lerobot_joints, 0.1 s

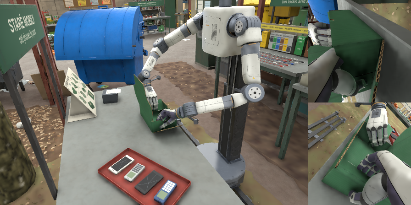R joints 56 31 -92 73 112 -41 -73, 505 -67 853, 0 9 -100, -4 100 9, 53, tips 16 16 124, 20 82 125, 4 85 125, -12 81 122, -27 83 109. L joints 5 27 -26 85 77 -35 -125, 535 150 834, 77 -9 -64, 12 99 1, 0, tips 17 -36 125, 22 -49 125, 5 -48 125, -12 -48 121, -27 -49 110. Torso joints 850. Base. Camera 865 1117 1499, -26 -85 -45, -94 32 -6
{"right_j1.pos": 56.4, "right_j2.pos": 31.2, "right_j3.pos": -91.6, "right_j4.pos": 72.9, "right_j5.pos": 111.7, "right_j6.pos": -41.3, "right_j7.pos": -73.4, "right_grip.pos": 55, "right_thumb_x.pos": 15.5, "right_thumb_y.pos": 16.0, "right_thumb_z.pos": 123.9, "right_index_x.pos": 20.4, "right_index_y.pos": 82.4, "right_index_z.pos": 125.2, "right_middle_x.pos": 4.1, "right_middle_y.pos": 84.7, "right_middle_z.pos": 125.3, "right_ring_x.pos": -12.0, "right_ring_y.pos": 81.1, "right_ring_z.pos": 121.6, "right_little_x.pos": -27.0, "right_little_y.pos": 82.7, "right_little_z.pos": 109.4, "left_j1.pos": 5.3, "left_j2.pos": 27.1, "left_j3.pos": -25.8, "left_j4.pos": 85.2, "left_j5.pos": 77.3, "left_j6.pos": -34.6, "left_j7.pos": -125.1, "left_grip.pos": 0, "left_thumb_x.pos": 16.5, "left_thumb_y.pos": -36.3, "left_thumb_z.pos": 124.6, "left_index_x.pos": 22.3, "left_index_y.pos": -48.9, "left_index_z.pos": 125.2, "left_middle_x.pos": 4.9, "left_middle_y.pos": -48.2, "left_middle_z.pos": 124.9, "left_ring_x.pos": -11.8, "left_ring_y.pos": -47.6, "left_ring_z.pos": 121.0, "left_little_x.pos": -27.2, "left_little_y.pos": -49.3, "left_little_z.pos": 109.6, "t1.pos": 850.2, "forward.pos": 0.0, "left.pos": 0.0, "turn_left.pos": 0.0}

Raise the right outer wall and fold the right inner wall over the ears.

{"right_j1.pos": 57.7, "right_j2.pos": 29.2, "right_j3.pos": -94.1, "right_j4.pos": 70.8, "right_j5.pos": 108.7, "right_j6.pos": -42.0, "right_j7.pos": -70.9, "right_grip.pos": 45, "right_thumb_x.pos": 15.5, "right_thumb_y.pos": 22.0, "right_thumb_z.pos": 123.9, "right_index_x.pos": 20.4, "right_index_y.pos": 77.4, "right_index_z.pos": 125.2, "right_middle_x.pos": 4.1, "right_middle_y.pos": 80.7, "right_middle_z.pos": 125.3, "right_ring_x.pos": -13.0, "right_ring_y.pos": 77.1, "right_ring_z.pos": 121.6, "right_little_x.pos": -27.0, "right_little_y.pos": 79.7, "right_little_z.pos": 109.4, "left_j1.pos": 4.8, "left_j2.pos": 26.6, "left_j3.pos": -25.3, "left_j4.pos": 83.4, "left_j5.pos": 81.7, "left_j6.pos": -34.1, "left_j7.pos": -132.0, "left_grip.pos": 0, "left_thumb_x.pos": 18.4, "left_thumb_y.pos": -62.4, "left_thumb_z.pos": 114.0, "left_index_x.pos": 18.8, "left_index_y.pos": -32.8, "left_index_z.pos": 118.2, "left_middle_x.pos": 4.8, "left_middle_y.pos": -42.8, "left_middle_z.pos": 121.6, "left_ring_x.pos": -11.7, "left_ring_y.pos": -46.6, "left_ring_z.pos": 120.6, "left_little_x.pos": -27.1, "left_little_y.pos": -49.2, "left_little_z.pos": 109.7, "t1.pos": 849.6, "forward.pos": 0.0, "left.pos": 0.0, "turn_left.pos": 0.0}
